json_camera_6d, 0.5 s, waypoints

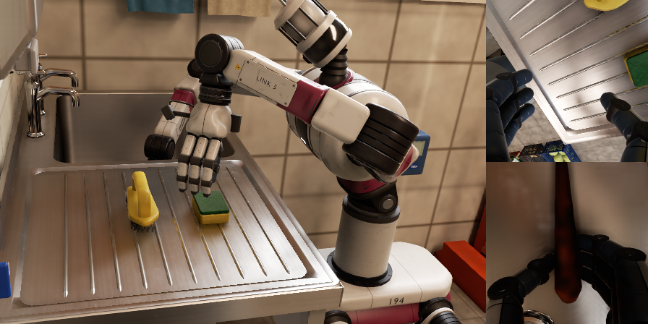R -261 176 1709, -9 93 36, -31 32 -90, 20, tips 0 -20 144, 23 17 146, 0 18 147, -23 19 146. L -73 34 1054, -14 97 20, 25 -16 95, 79, tips 0 50 145, 23 -47 147, 0 -47 147, -23 -47 146. Camera 1512, 8 -91 -41
{"right": {"position": [-0.261, 0.176, 1.709], "rotation": [0.947, 0.190, -0.260, -0.309, 0.317, -0.896], "gripper": 0.020, "thumb": [0.000, -0.020, 0.144], "index": [0.023, 0.017, 0.146], "middle": [0.000, 0.018, 0.147], "ring": [-0.023, 0.019, 0.146]}, "left": {"position": [-0.073, 0.034, 1.054], "rotation": [-0.957, -0.185, 0.224, 0.255, -0.162, 0.953], "gripper": 0.079, "thumb": [0.000, 0.050, 0.145], "index": [0.023, -0.047, 0.147], "middle": [0.000, -0.047, 0.147], "ring": [-0.023, -0.047, 0.146]}}

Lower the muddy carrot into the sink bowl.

{"right": {"position": [-0.261, 0.176, 1.710], "rotation": [0.947, 0.190, -0.259, -0.309, 0.316, -0.897], "gripper": 0.041, "thumb": [0.000, -0.035, 0.144], "index": [0.023, 0.031, 0.146], "middle": [0.000, 0.032, 0.147], "ring": [-0.023, 0.032, 0.147]}, "left": {"position": [-0.073, 0.034, 1.054], "rotation": [-0.957, -0.185, 0.224, 0.255, -0.162, 0.953], "gripper": 0.080, "thumb": [0.000, 0.050, 0.145], "index": [0.023, -0.047, 0.146], "middle": [0.000, -0.048, 0.146], "ring": [-0.023, -0.047, 0.146]}}
